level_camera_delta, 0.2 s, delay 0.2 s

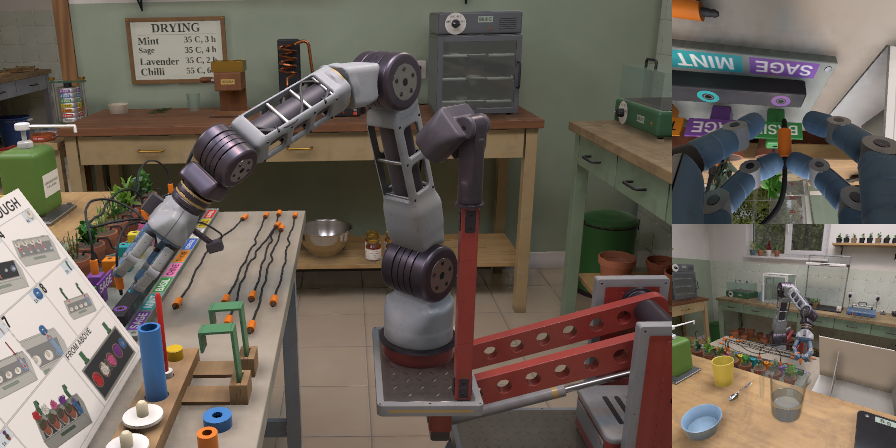R -342 402 1024, -65 75 -10, 15 0 -99, 30, tips 18 -23 147, 18 23 147, -18 9 144, -18 -9 144. Base. Camera 1295, -1 30 95, 100 2 0

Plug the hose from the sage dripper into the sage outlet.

R499504502500500501501t500499500i500500500m499487494r500513493 B500500500
